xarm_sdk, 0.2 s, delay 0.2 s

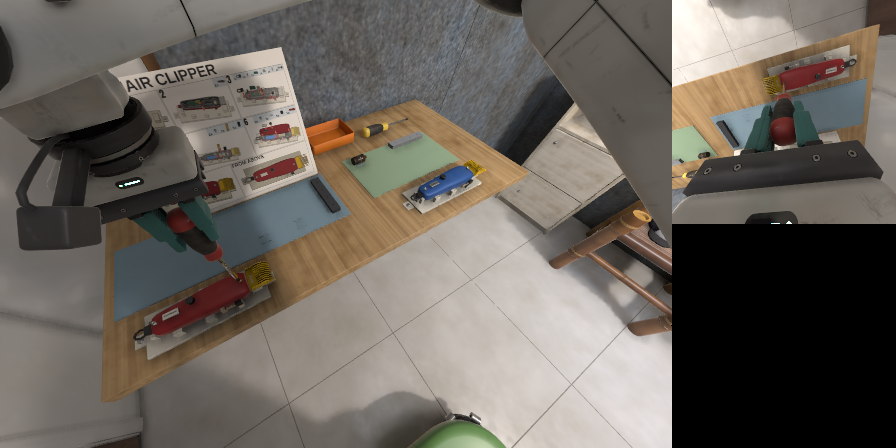R 730 246 1063, -1 0 -100, 5 100 0, 29. Base. Head -28 54. Camera 507 161 1302, 51 -27 -81, -47 -88 0
arm.set_servo_cartesian([729.5, 245.6, 1063.0, 179.9, -0.4, 177.2])
arm.set_gripper_position(261)
base.move(0.0, 0.0, 0.0)
head.move(-28.0, 54.4)

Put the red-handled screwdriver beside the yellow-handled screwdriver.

arm.set_servo_cartesian([728.9, 245.6, 1070.4, 179.9, -0.6, 177.1])
arm.set_gripper_position(172)
base.move(-0.1, 0.1, 0.0)
